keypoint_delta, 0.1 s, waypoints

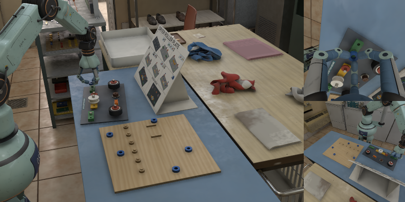R -322 779 1677, -1 100 1, 99 0 12, 20, tips 0 -20 133, 14 8 133, -15 9 133. Base. Camera 1685, -2 47 88, 100 4 0

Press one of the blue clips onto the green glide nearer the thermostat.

R499502503515500502487500498t500509495i490494493m510491492 B500500500
